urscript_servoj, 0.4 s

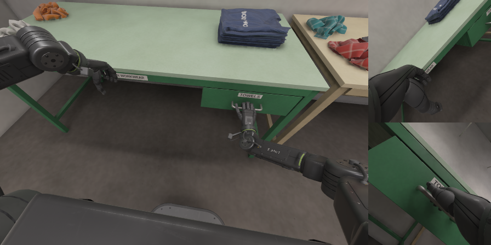R joints 51 37 -97 74 -56 -59 136, 642 -208 629, 82 0 -57, 57 0 82, 0, tips 54 80 67, 20 69 89, 4 71 94, -11 67 89, -28 79 90. L joints 127 81 -123 119 77 -57 33, 487 336 862, 1 0 -100, -99 15 -1, 51, tips 12 -8 105, 18 -71 105, 3 -71 105, -11 -71 102, -23 -73 92. Torso joints 545. Base. Head 9 54. Camera 125 12 1205, 57 9 -81, 15 -99 0
servoj([0.8818, 0.6467, -1.6938, 1.2957, -0.9847, -1.0315, 2.3707]) # right
rq_move(255) # right
set_thumb([0.054, 0.080, 0.067]) # right
set_index([0.020, 0.069, 0.089]) # right
set_middle([0.004, 0.071, 0.094]) # right
set_ring([-0.011, 0.067, 0.089]) # right
set_little([-0.028, 0.079, 0.090]) # right
servoj([2.2154, 1.4163, -2.1536, 2.0726, 1.3376, -1.0024, 0.5800]) # left
rq_move(94) # left
set_thumb([0.012, -0.008, 0.105]) # left
set_index([0.018, -0.071, 0.105]) # left
set_middle([0.003, -0.071, 0.105]) # left
set_ring([-0.011, -0.071, 0.102]) # left
set_little([-0.023, -0.073, 0.092]) # left
set_torso([0.545])
set_base([0.000, 0.000, 0.0000])
set_head([0.1498, 0.9483])

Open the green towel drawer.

servoj([0.8701, 0.6543, -1.6957, 1.3126, -0.9902, -1.0461, 2.3675]) # right
set_index([0.019, 0.068, 0.088]) # right
set_ring([-0.011, 0.065, 0.089]) # right
set_little([-0.027, 0.069, 0.093]) # right
servoj([2.2160, 1.4158, -2.1531, 2.0728, 1.3382, -1.0035, 0.5804]) # left
set_thumb([0.013, -0.007, 0.104]) # left
set_index([0.017, -0.072, 0.105]) # left
set_middle([0.004, -0.071, 0.105]) # left
set_little([-0.024, -0.073, 0.092]) # left
set_base([0.000, 0.000, -0.0002])
